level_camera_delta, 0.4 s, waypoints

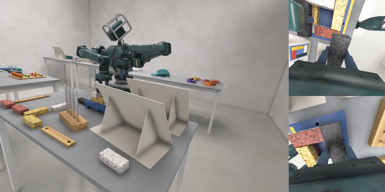R -267 277 967, -1 100 -2, -50 -2 -87, 45. L -138 186 1060, 0 100 -1, 50 1 87, 45. Base. Camera 432, 2 29 96, 100 -8 0

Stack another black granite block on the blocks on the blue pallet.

R498529504500500501490 L500498500500500500490 B500500500
